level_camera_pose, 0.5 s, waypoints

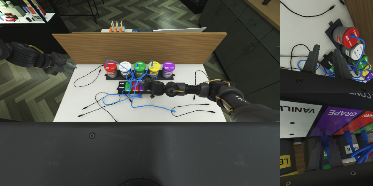R 24 635 428, -44 62 66, -84 -2 -54, 12. L -415 443 395, 26 86 43, 69 -48 54, 28. Base. Head 0 63. Camera 708, 0 89 46, 100 0 0
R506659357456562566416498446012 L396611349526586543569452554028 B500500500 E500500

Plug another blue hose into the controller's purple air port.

R506660358456562565416497446000
